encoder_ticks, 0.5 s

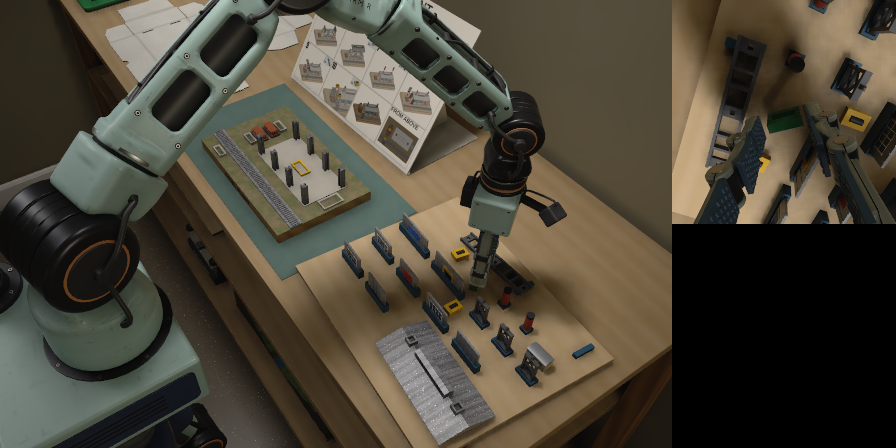R joints -13 55 -34 90 38 48 21, 572 -93 63, 0 0 -100, -84 -54 0, 40. Torso joints 423. Base. Camera 22 -524 871, 37 58 -73, 83 -55 -2
1899,2671,1663,3070,2483,2589,2287,40,423,0,0,2048

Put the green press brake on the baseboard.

1908,2690,1678,3070,2494,2566,2280,40,423,0,0,2048
